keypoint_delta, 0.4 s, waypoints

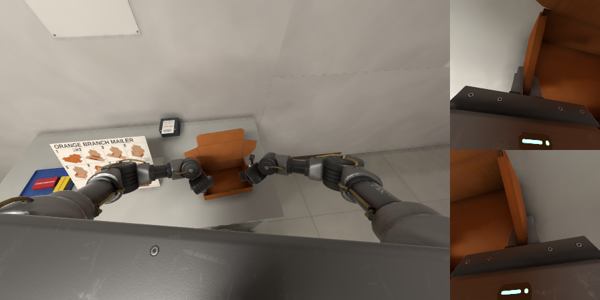R 122 793 357, -7 93 35, 98 0 20, 10. L -119 783 311, -8 93 37, 98 0 20, 8. Base. Head 4 56. Camera 1614, 0 83 56, 100 0 0

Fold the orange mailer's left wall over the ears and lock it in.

R499509498502499504493500502 L502509502496500499504500501 B500500500 E499500
